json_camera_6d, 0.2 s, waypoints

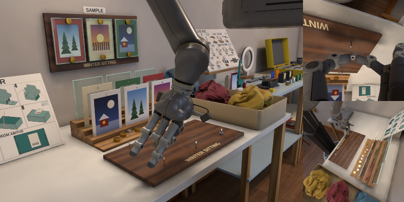R 35 135 758, -27 92 30, -54 11 -83, 8, tips 0 -18 158, 30 108 170, 0 14 160, -30 106 171. Camera 401, -3 -97 -25
{"arm": {"position": [0.035, 0.135, 0.758], "rotation": [0.797, 0.383, -0.466, -0.542, 0.114, -0.833], "gripper": 0.008, "thumb": [0.000, -0.018, 0.158], "index": [0.030, 0.108, 0.170], "middle": [0.000, 0.014, 0.160], "ring": [-0.030, 0.106, 0.171]}}

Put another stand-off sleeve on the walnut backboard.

{"arm": {"position": [0.036, 0.139, 0.760], "rotation": [0.798, 0.381, -0.466, -0.541, 0.116, -0.833], "gripper": 0.000, "thumb": [0.000, -0.015, 0.156], "index": [0.030, 0.113, 0.167], "middle": [0.000, 0.010, 0.158], "ring": [-0.030, 0.112, 0.167]}}
